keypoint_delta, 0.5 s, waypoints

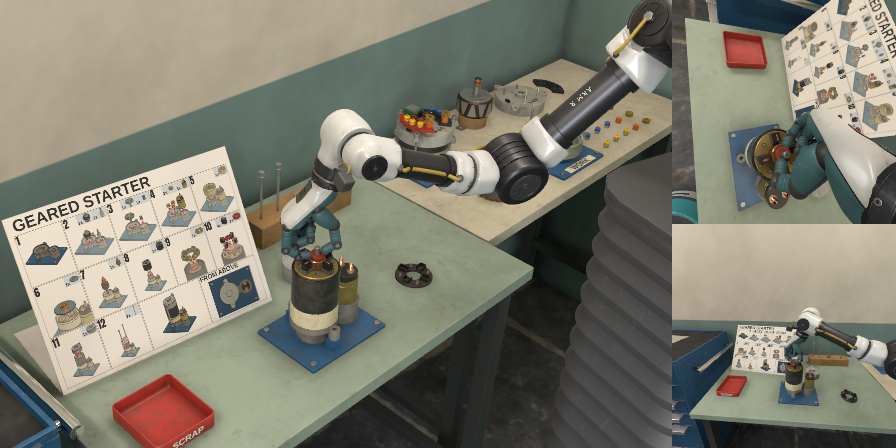R 12 934 1293, 29 95 -7, -96 29 -8, 8, tips 17 27 107, 19 57 108, 6 43 68, -10 42 60, -22 40 55. Base. Camera 1107, 3 56 83, 100 -5 0

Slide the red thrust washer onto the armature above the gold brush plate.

R500500500505498501495501500t499496500i499505500m500500500r500500500l500500500 B500500500
